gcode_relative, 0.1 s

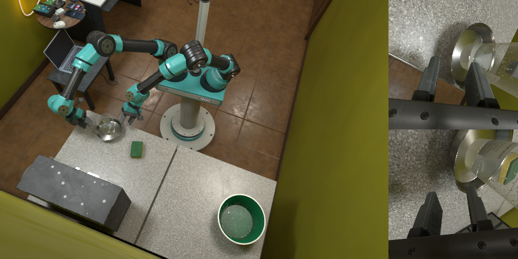R 630 -471 87, 1 59 -81, -27 78 57, 36. L 548 -273 86, 62 -30 -72, 29 -77 57, 37. Camera 1168 175 1408, -46 -4 -89, -25 96 8

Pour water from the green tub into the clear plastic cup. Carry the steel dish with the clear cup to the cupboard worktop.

T1 G91 G1 X0.1 Y0.4 Z-0.5
T2 G91 G1 X0.5 Y-0.2 Z-0.6 A0.1 B0.0 C-0.2 S37.5
